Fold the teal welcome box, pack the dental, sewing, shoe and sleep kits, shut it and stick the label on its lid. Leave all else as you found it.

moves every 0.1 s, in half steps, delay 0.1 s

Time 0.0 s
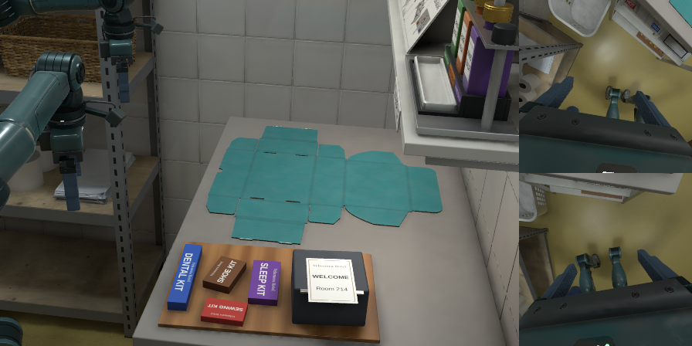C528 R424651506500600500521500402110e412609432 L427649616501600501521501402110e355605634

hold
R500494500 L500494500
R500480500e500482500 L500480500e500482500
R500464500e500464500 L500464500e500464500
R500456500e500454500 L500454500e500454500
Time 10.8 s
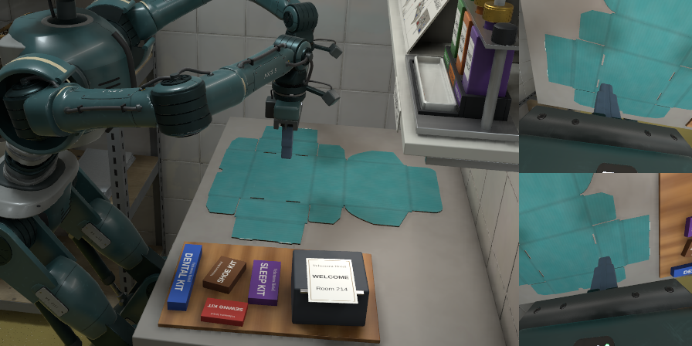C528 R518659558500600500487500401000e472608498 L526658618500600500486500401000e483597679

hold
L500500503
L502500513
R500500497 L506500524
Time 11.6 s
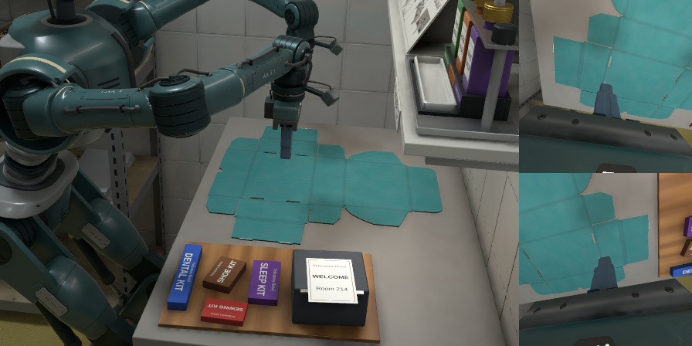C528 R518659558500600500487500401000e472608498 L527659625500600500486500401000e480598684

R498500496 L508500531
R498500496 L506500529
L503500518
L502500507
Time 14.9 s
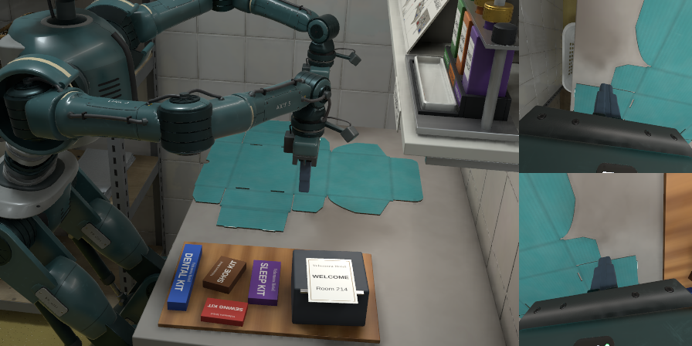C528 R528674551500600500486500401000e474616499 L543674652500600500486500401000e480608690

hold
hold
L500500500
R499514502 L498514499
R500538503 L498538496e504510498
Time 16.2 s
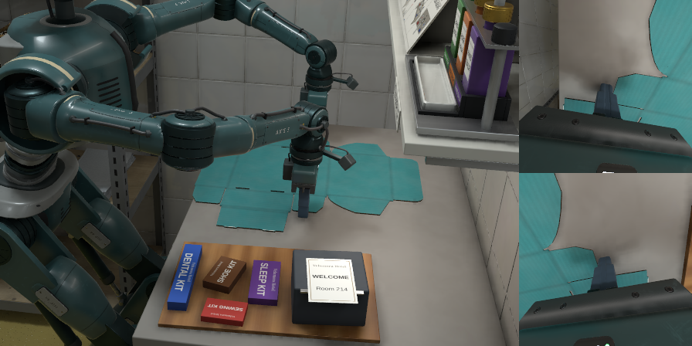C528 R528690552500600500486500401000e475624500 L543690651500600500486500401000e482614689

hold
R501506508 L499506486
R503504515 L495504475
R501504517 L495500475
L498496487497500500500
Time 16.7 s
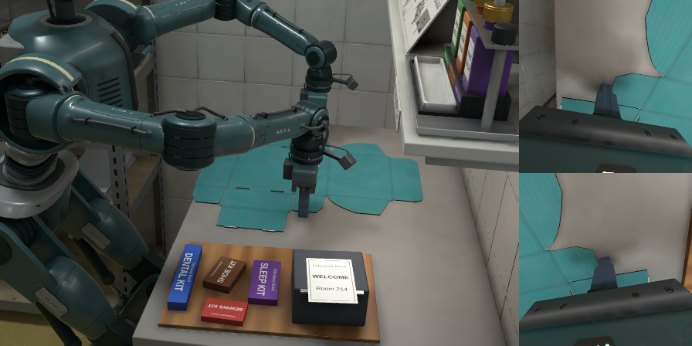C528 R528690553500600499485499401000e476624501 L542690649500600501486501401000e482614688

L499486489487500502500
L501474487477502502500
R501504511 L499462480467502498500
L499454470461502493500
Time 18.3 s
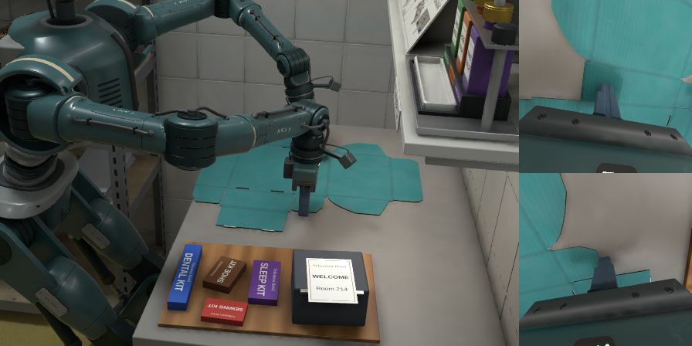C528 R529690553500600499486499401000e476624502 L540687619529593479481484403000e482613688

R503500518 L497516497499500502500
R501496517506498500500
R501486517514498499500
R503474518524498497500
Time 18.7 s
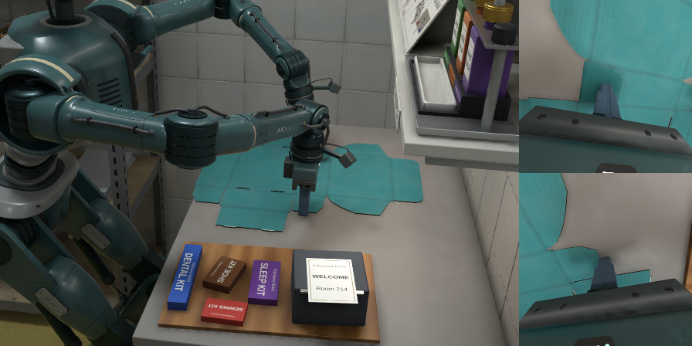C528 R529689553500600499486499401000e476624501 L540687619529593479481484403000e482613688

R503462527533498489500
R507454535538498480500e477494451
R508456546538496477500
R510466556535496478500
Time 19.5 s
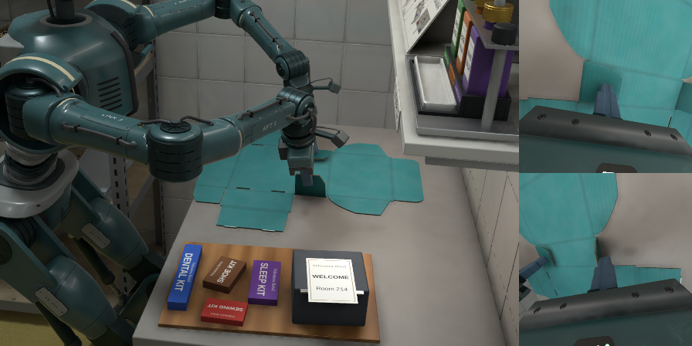C528 R532677570524593529494531405000e473623495 L540687619529593479481484403000e482613688

R513526564476506485500e531480574
R512540563475506489500
R511550549484504494500
R508550531
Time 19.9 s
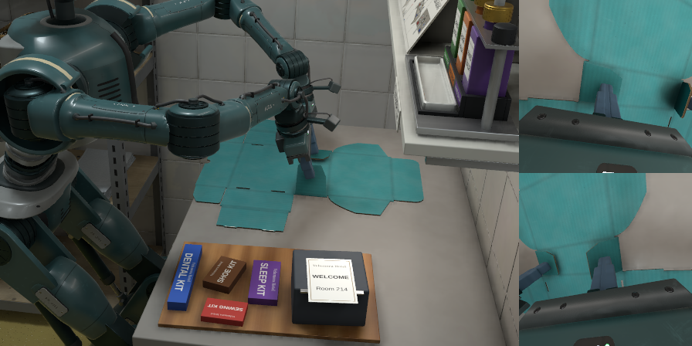C528 R534683581532594514492517402000e479622510 L540687619529593479481484403000e482613688

R502536513
R502516504500500500500
hold
hold
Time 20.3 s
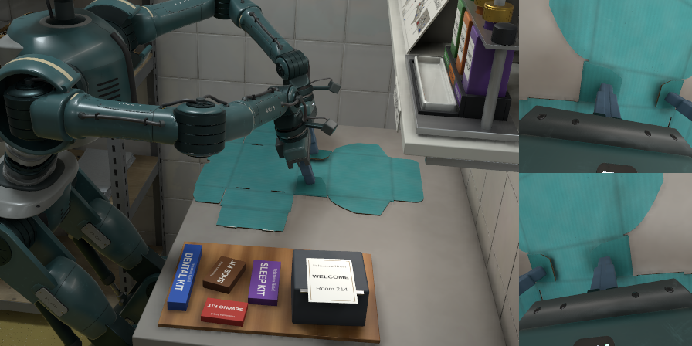C528 R534687583533593512492516402000e479624512 L540687619529593479481484403000e482613688

R498474499500500503500 L496474502500500506500e496482502
R494434492500500506500 L494436510502500507500e486466509
R479408479496502510500 L485410527506500508500e477458517
R457422468494502516500 L466422542511498515500
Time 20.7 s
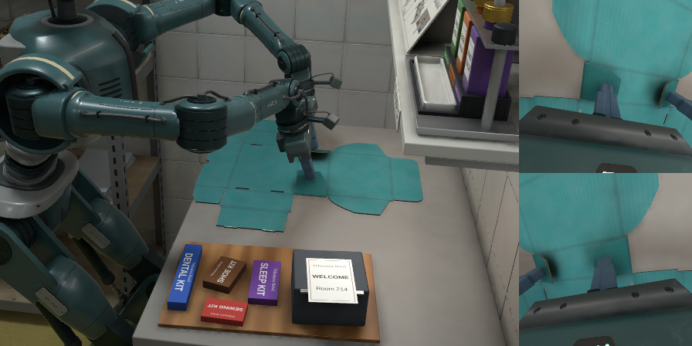C528 R532676581529595511490515402000e478617510 L538676622525595481482485403000e479607690

R435456462493502520500 L447456555511498518500
R418486458493502520500 L432484563511498518500
R408500457493502520500e481490452 L423500568513498519500
R406500456493502520500e480488453 L421502567514498517500
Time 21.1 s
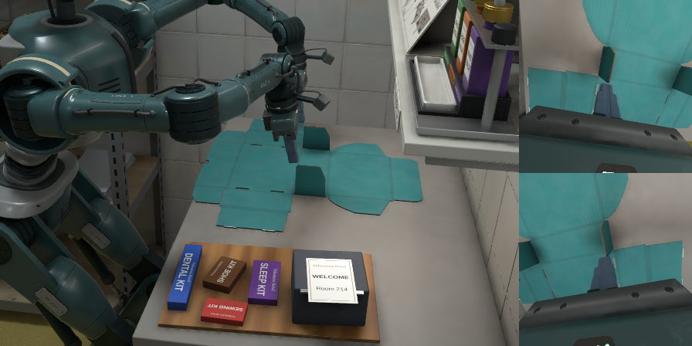C528 R518670574518598507488509401000e475613502 L527671632515598488484491402000e471606698

R406502456493500520500e478490455 L421502567514500517500
R405504457493500520500e479494458 L421504567512500516500
R405512460493502518500 L420512565509500514500
R407520461494502513500 L419520562506498511500
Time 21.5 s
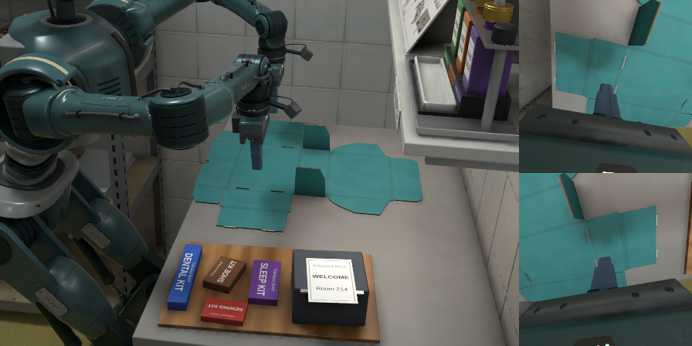C528 R499671565504600502487502401000e470612492 L511671646504600497486498401000e460608708

R408530465 L422530559505498507500
R416534469 L429534552
R446524483 L453524530
R480510493
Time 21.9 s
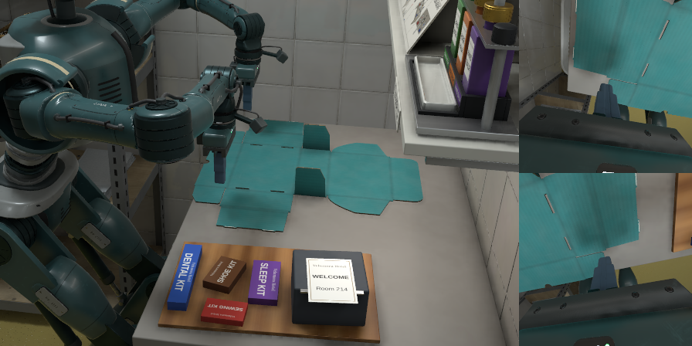C528 R481677558501600500486500401000e466615485 L495677658501600500487500401000e446617716

hold
hold
R497538500 L501538498
R496572499e506532502 L501572496
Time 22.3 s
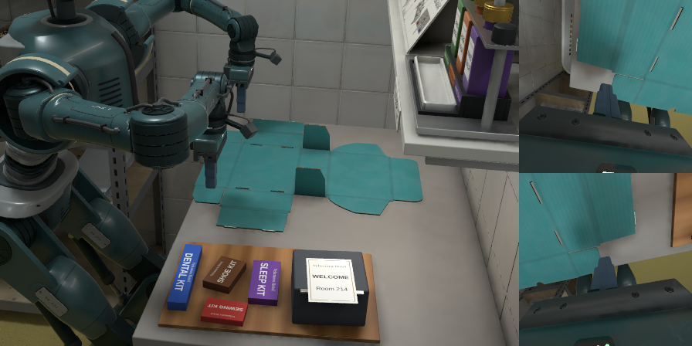C528 R480677558501600500486500401000e466616485 L494678658501600500487500401000e447617716

R496572499 L500572497
R500544500 L501544498
R500522500 L500522500
R500508500
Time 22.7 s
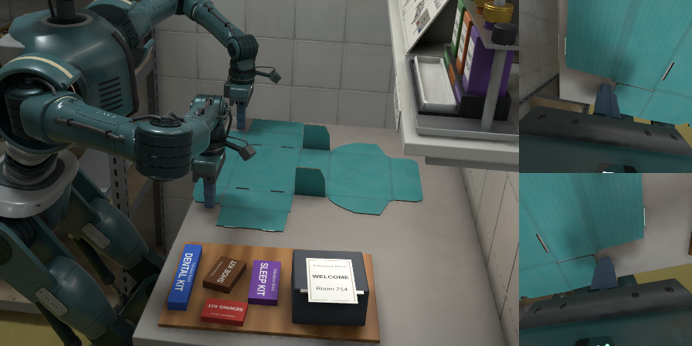C528 R479690558500600500486500401000e467621485 L494690658500600500486500401000e449618715

hold
hold
R501504508 L499506486
R503504515 L497504476
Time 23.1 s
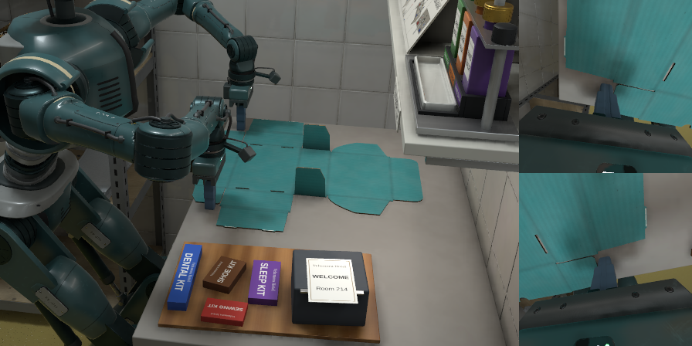C528 R479690558500600499486499401000e467621486 L494690657501600501487501401000e450618715

R503504515 L497502476
L498498487496502502500
L498486490487502502500
R502504507503500500500 L498474490478502504500
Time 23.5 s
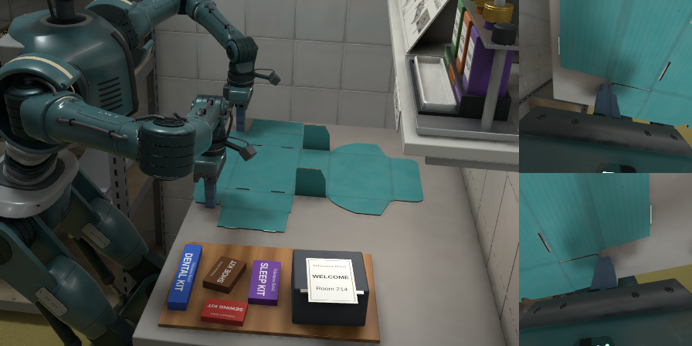C528 R479690559500600499486499401000e468621487 L494689655500600499486499401000e450618715

L497462482469500505500
L497456473464500505500
L494458461461500506500
L494466452464500505500
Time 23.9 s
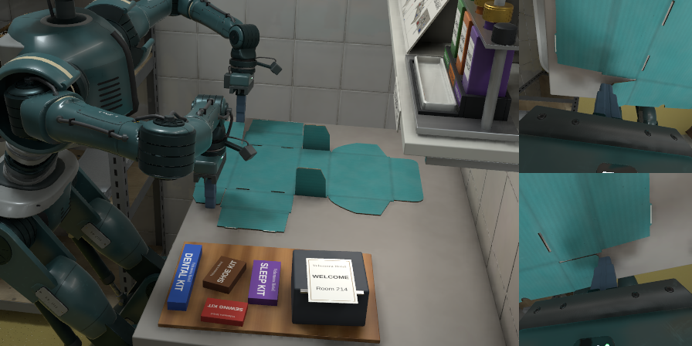C528 R480690559500600499486499401000e468621487 L493680650496596473487473405000e443620718

L492478445476500503500
L493488447
L492498442506500500500
L491510437514500499500
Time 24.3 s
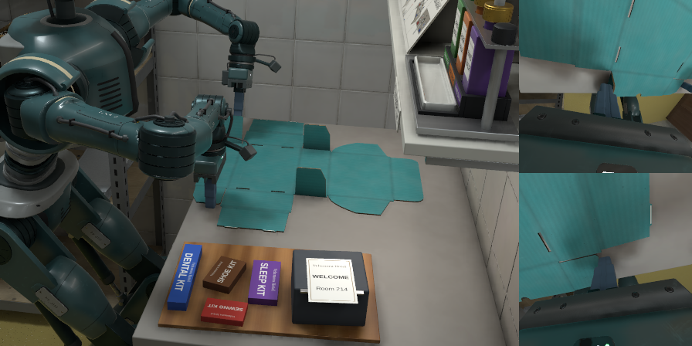C528 R480690559500600499486499401000e468621487 L492678640496595469487468406000e448618716

L490526436521500497500
L491540440524500497500
L492552454517500499500
L495552469
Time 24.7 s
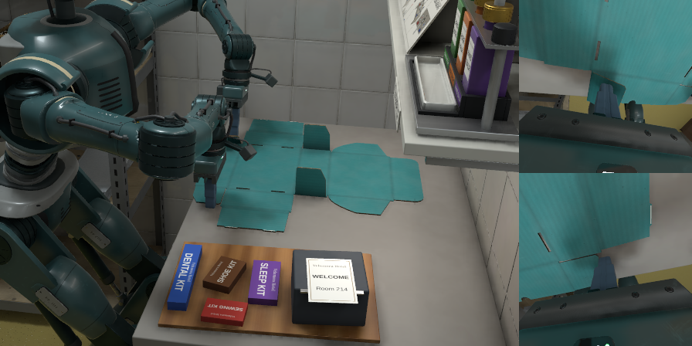C528 R480690559500600499486499401000e468621487 L490687627498599483487483402000e466613705

R502504510 L498534487
R504502514
R503500515 L500514497
R503496515506500500500
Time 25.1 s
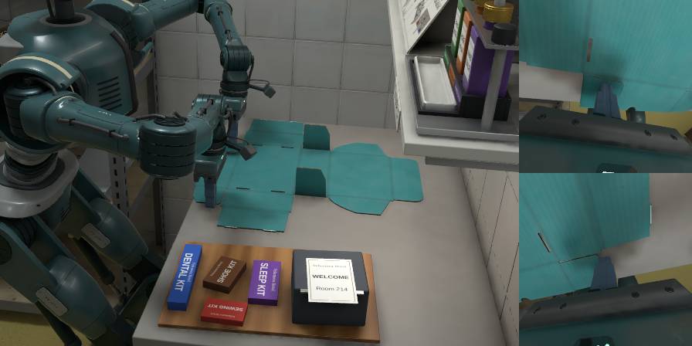C528 R480690560500600498486498401000e468621488 L490688626498599484487484402000e468614704

R504486514514500499500
R503474515524500497500
R506460524534500495500
R507454532539498494500
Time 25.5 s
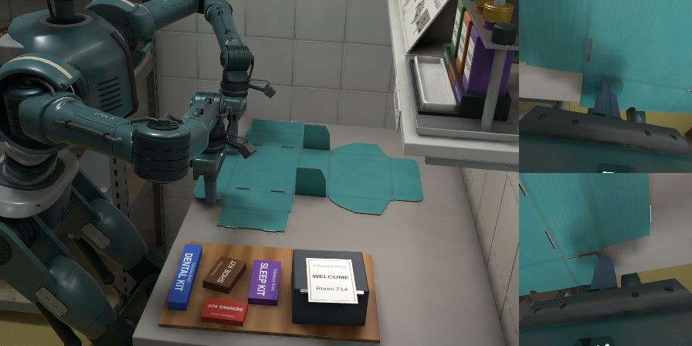C528 R480685560501600510486510402000e464621482 L490688626498599484487484402000e468614704

R507456543542498494500
R508468552538500496500
R509482560524500497500e509508508
R508488555e530494536
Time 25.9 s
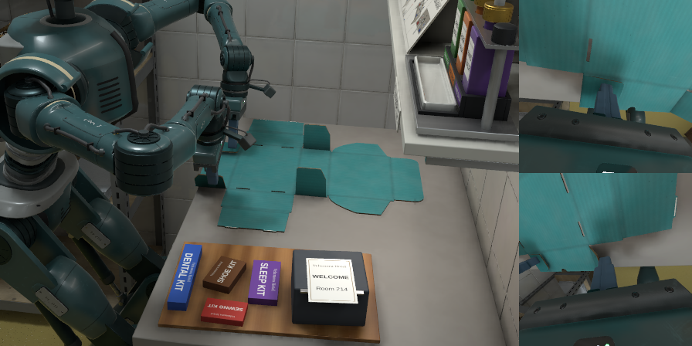C528 R481678570504594533487533406000e462623479 L490688626498599483487483402000e468614704

R510498559496500499500e545486558
R510510562486500501500 Le503498497
R510526564479500503500
R512540563476500503500
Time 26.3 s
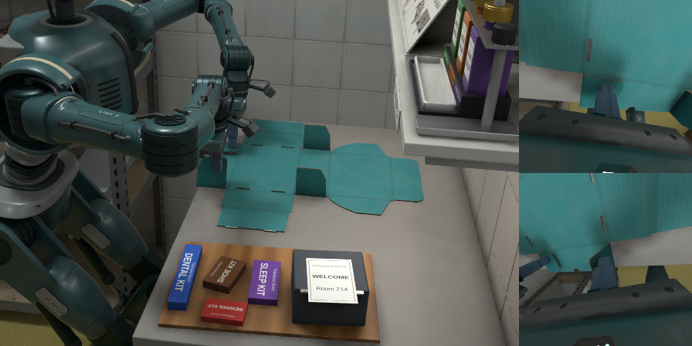C528 R483681584503597522487522403000e472620495 L490688626498599483487483402000e468613703

R509552548485500503500
R505552531
R502534513500500500500
hold
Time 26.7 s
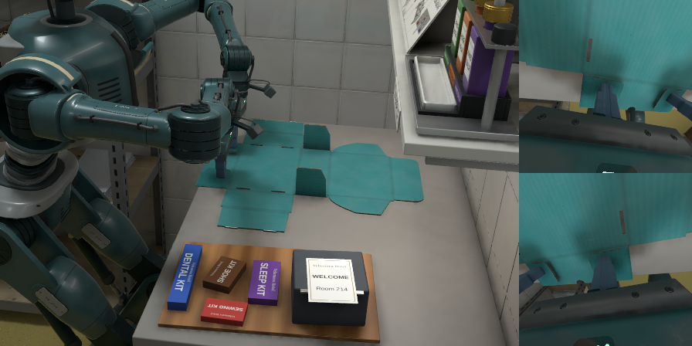C528 R484688589503599517486517402000e477623506 L490688626499599484487484402000e468613703

L500514497
R502514504
R502508504 L500508497
R505472504 L500472500
R509434505501494498524 L499436504499506502500
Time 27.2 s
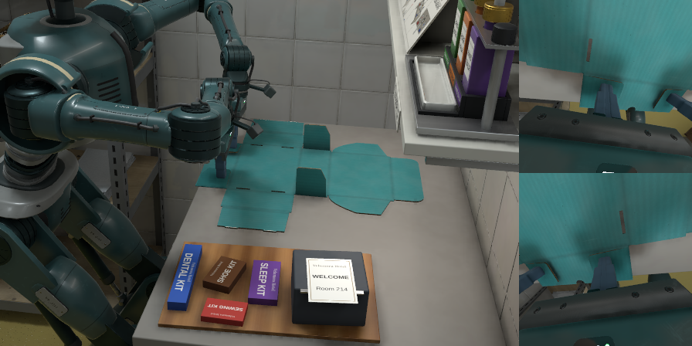C528 R484686590502599517486517402000e477622506 L490687626498599483487483402000e467613703

R519424506502468491500 L501432508500530497500
R526442509505442485500e497470500 L499454510502556494540
R535464517506430481500 L499470510504568493540
R535478527504428480500 L499472510504572493540e500484497
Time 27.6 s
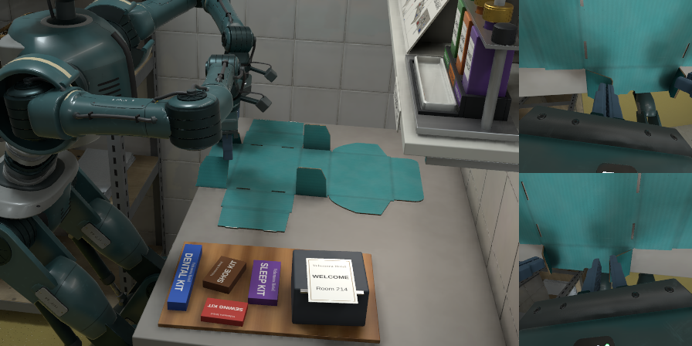C528 R489673592505598520522519404024e477616506 L490675628496599486455486412011e465610705

R532492536504428480500 L498474511505572494540
R533502544504428480500 L498478514505572494540
R532508549504428480500 L497484516504572493540
R532506549504428480500 L496488520504572493538
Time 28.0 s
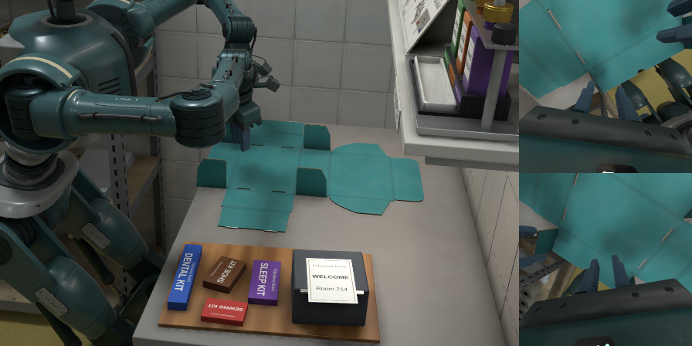C528 R497673602507596527574513434024e479619512 L489670631496600493413493452051e465608704

R532508549504428480500 L493494523507570492500e491500508
R530510547504430480500 L493498523507570492500e489496506
R527520545504436480500 L493502526504572493500
R522530535503446484500 L493504526504568493500
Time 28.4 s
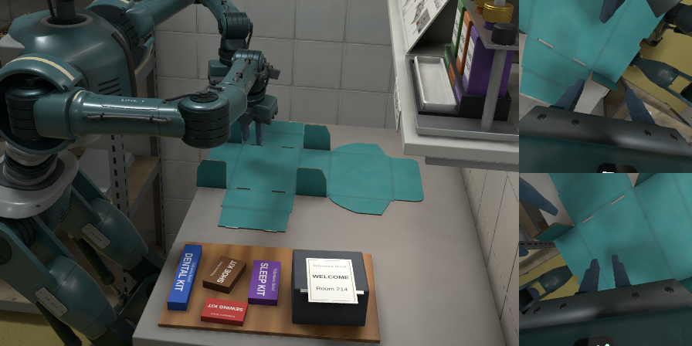C528 R502675611505594532596504472024e481623520 L488669635498600498400498495076e462609706

R514524520501468490500 L496504517504542495500
R505510507501488496500 L499502507501516498500
L500500500
hold
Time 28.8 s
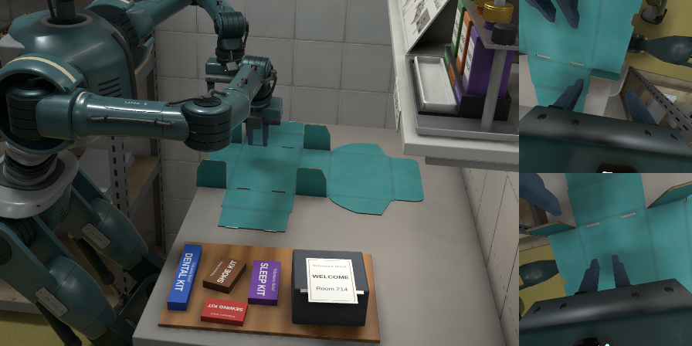C528 R504678613505594534599500486024e481626522 L487670638500600500401500514076e460610708

hold
hold
R500534497e500508500 L500526497
R500566494500498500500 L500552497500498500500e511512494
R500574497 L500564494
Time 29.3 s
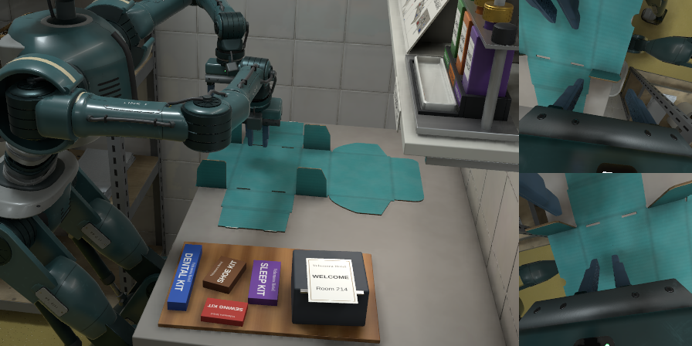C528 R504685613505594534599500487024e481628522 L487675637500600500401500514076e462611707

R498560499 L501558496500498500500
R497538500 L508534497
L521506497
L530488496
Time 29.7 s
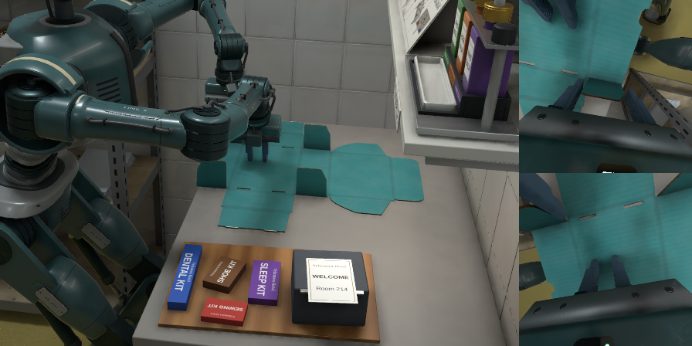C528 R504688613505593535599499487024e480631521 L488682636500600500401500513076e464613706

L531482498
L538476496
L546472495
L554472496
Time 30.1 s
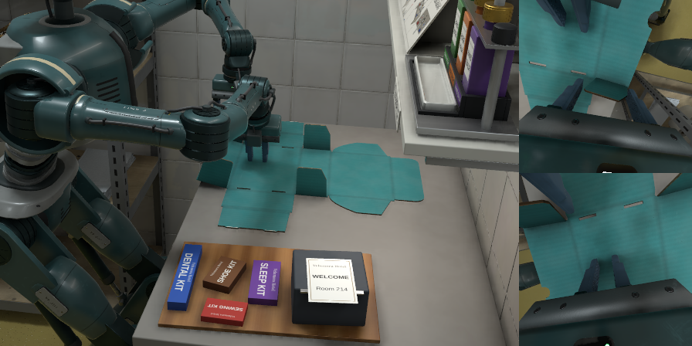C528 R504688613506593535599499487024e480631522 L492678636498600500401498513078e466611704

L558478494
L561486494e516486485
L562494496e517484480
L562504496e519492482
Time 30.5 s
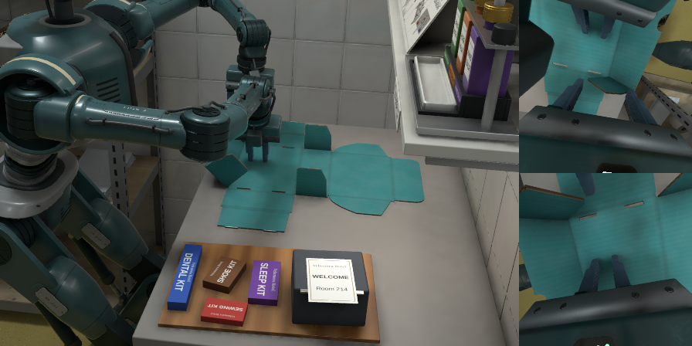C528 R505688613506593535599499487024e480631522 L502672634498600500401498513077e470608700

L562512496
L548520497
R496530499 L530524499
R496496499 L514522502
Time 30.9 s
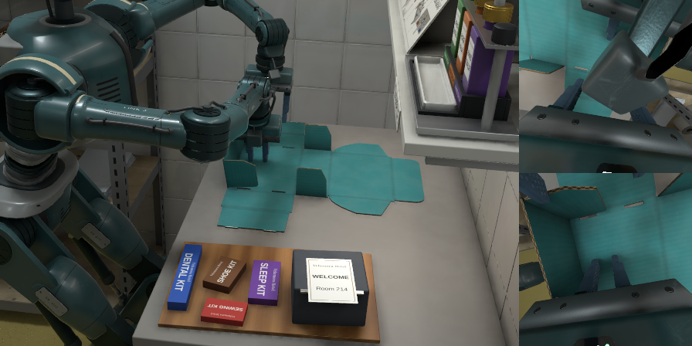C528 R505688613506593535599499487024e480631522 L512673633499600500401499513076e474608696

R494452500
R495410503
R489398504
R461428506
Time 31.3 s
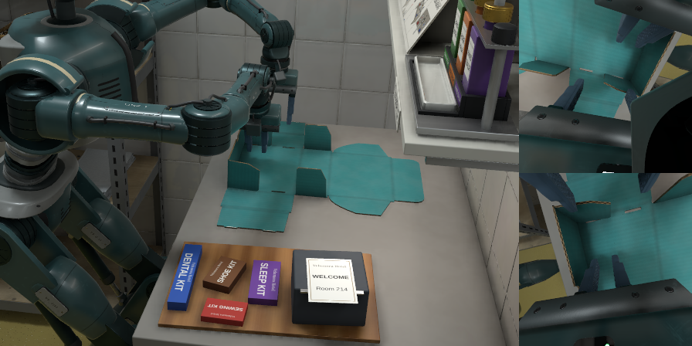C528 R503676613505594534599500487024e481623521 L513673633499600500401499513076e474608696

R437466509e498470493
R445524508e500498500
R470568504e502528501
R490558502e502530501
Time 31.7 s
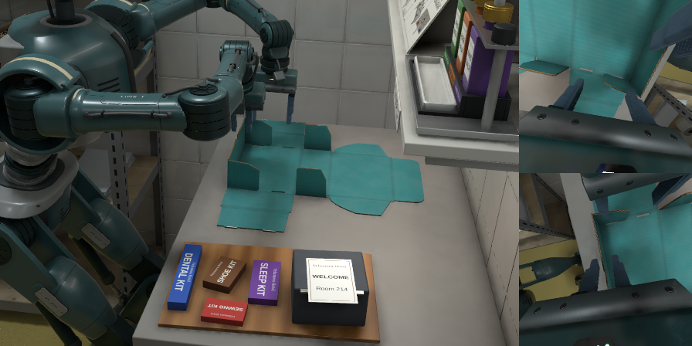C528 R492676614505594534599500487024e481623521 L513673633499600500401499513076e474608696

R499524502
hold
R500502500500500500476
hold
hold
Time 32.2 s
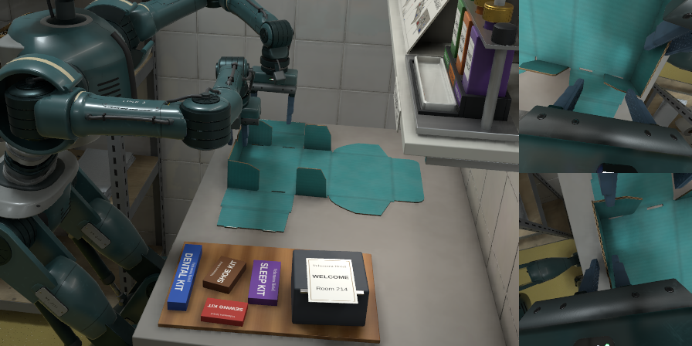C528 R492679614505594534599500487024e481624521 L513673633499600500401499513076e474608696

hold
hold
hold
hold
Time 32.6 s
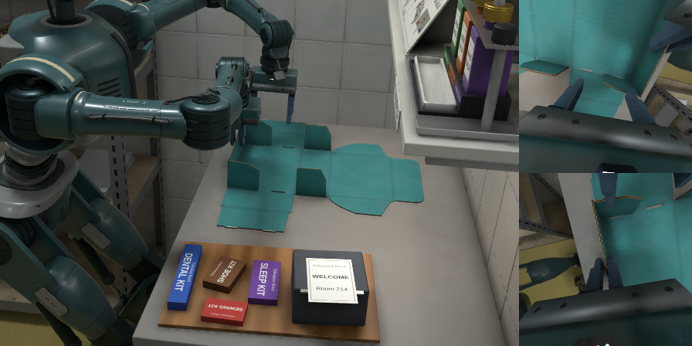C528 R492679614505594534599500486003e481624521 L513673633498600500401498513076e474608696

L499518504
R499502502
R499516502
R499528502 L505514504
R499530502 L527494499
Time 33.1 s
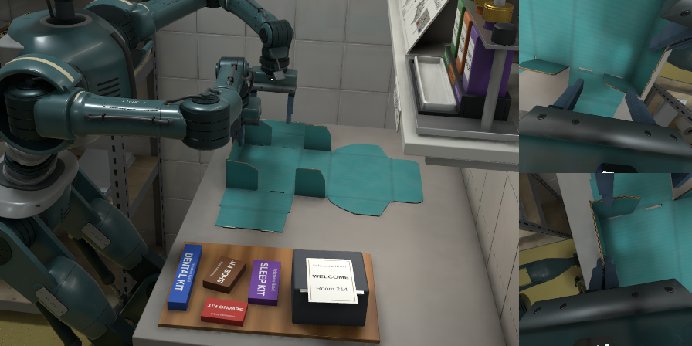C528 R492679614506594534599499486003e481625521 L513673633498600500401498513077e474608696

L556474496
L586474490
L603490488e540496448
L608514488e544500437
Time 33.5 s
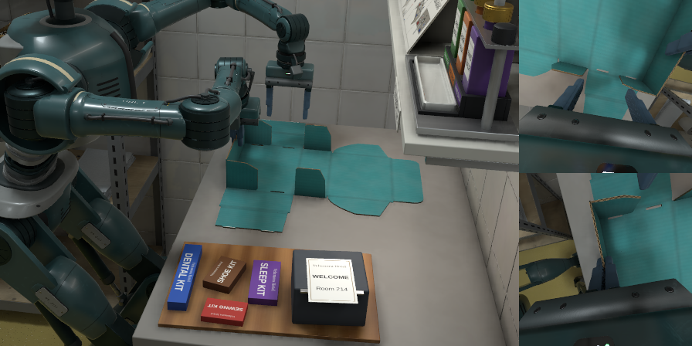C528 R492679614506594534599499486003e481625521 L528669631499600500401499513076e480607688

L600524489
L562520493
hold
hold
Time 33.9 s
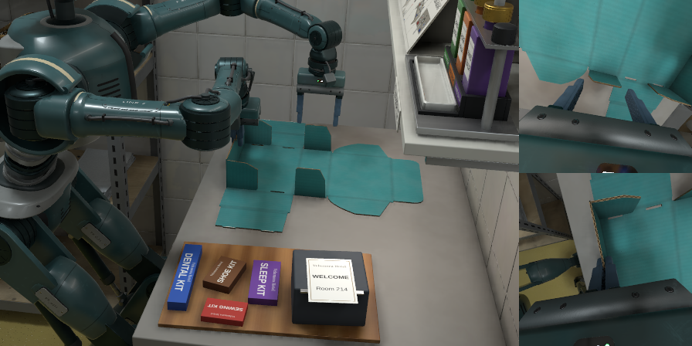C528 R492679614506594534599499486003e481625521 L541672630499600500401499513076e486609679

hold
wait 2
L504504501
L504506501
hold
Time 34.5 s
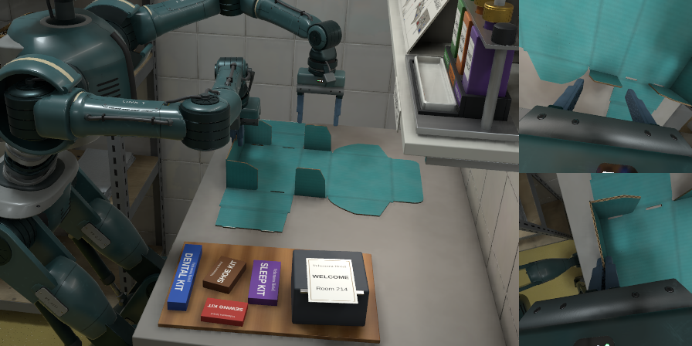C528 R492679614506594534599499486003e481625521 L542672630500600500401500513076e486609679

hold
hold
L506546500500502500500
L505582497500504500500
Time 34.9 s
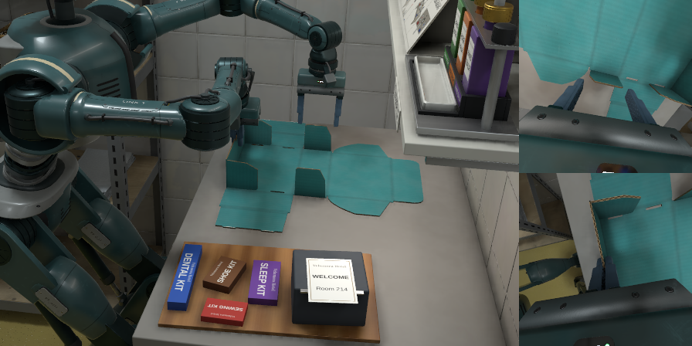C528 R492679614506594534599499486003e481625521 L542678629500600500401500514076e487610679

L496564499
L486516501
L479488506
L473484506
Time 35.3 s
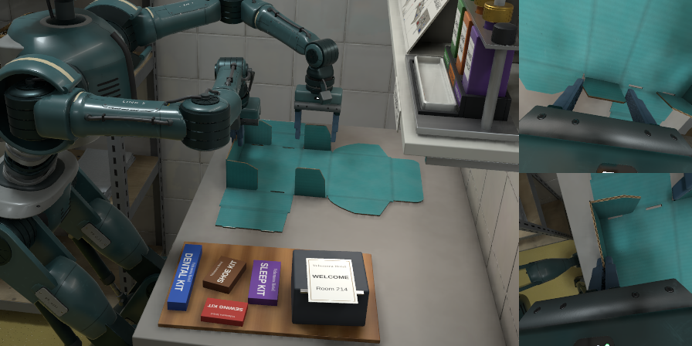C528 R492679614506594534599499486003e481625521 L539681629501600500401501514077e487613681

L465480507e483480522
L459476507
L454478508
L450484509
